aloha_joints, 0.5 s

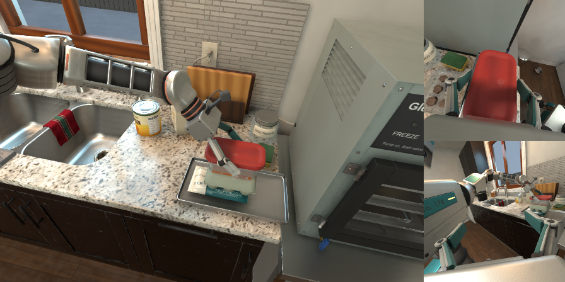R joints 23 27 2 131 -93 97 -61, 358 -118 295, -12 99 -7, 99 12 1, 144. L joints -54 128 31 77 -28 44 -76, 710 413 151, 50 -51 -70, -71 -71 0, 116. Torso joints 323. Camera 365 87 601, 46 61 -65, 83 -55 7
[-0.951, 2.233, 0.550, 1.347, -0.496, 0.766, -1.330, 0.81, 0.399, 0.476, 0.041, 2.278, -1.621, 1.701, -1.060, 1.00, 0.323]

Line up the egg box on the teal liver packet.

[-0.924, 2.192, 0.529, 1.375, -0.514, 0.771, -1.343, 0.84, 0.400, 0.476, 0.041, 2.280, -1.622, 1.700, -1.059, 1.00, 0.323]
